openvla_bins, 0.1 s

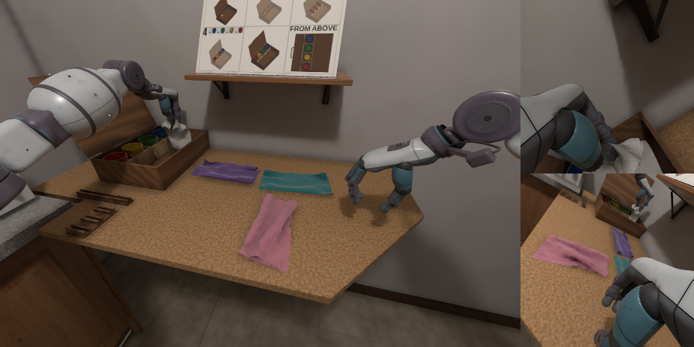R 269 66 502, 0 85 53, -80 -32 51, 40, tips 21 28 153, 30 88 155, 6 88 154. L -351 -223 859, 6 70 71, -23 70 -67, 0, tips 20 -44 154, 30 -61 154, 6 -59 154. Base. Head 10 32. Camera 1326, 0 -85 -52

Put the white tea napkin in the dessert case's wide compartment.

128 128 128 128 128 128 85 128 128 128 128 128 128 128 128 128 127 134 127 126 128 127 0 128 128 128 128 128 128 128 128 128 128 128 128 128 128
